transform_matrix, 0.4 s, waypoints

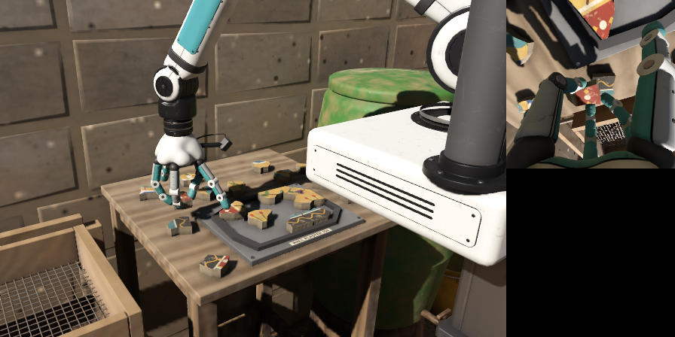R 526 243 66, 0 0 -100, -24 97 0, 33, tips 0 -25 147, 102 -34 138, 15 20 146, -15 20 146, -104 -34 137. Base. Camera -282 618 488, 76 -53 -37, -57 -82 1
matrix: -0.971 -0.241 0.003 0.526 -0.241 0.971 0.002 0.243 -0.003 0.001 -1.000 0.066; gripper: 0.033; thumb: 0.000 -0.025 0.147; index: 0.102 -0.034 0.138; middle: 0.015 0.020 0.146; ring: -0.015 0.020 0.146; little: -0.104 -0.034 0.137
base: 0.000 0.000 0.000

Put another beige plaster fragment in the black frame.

matrix: -0.886 0.464 -0.003 0.455 0.464 0.886 0.003 0.202 0.004 0.001 -1.000 0.066; gripper: 0.018; thumb: 0.000 -0.022 0.145; middle: 0.013 0.018 0.146; ring: -0.012 0.018 0.146; little: -0.102 -0.033 0.138
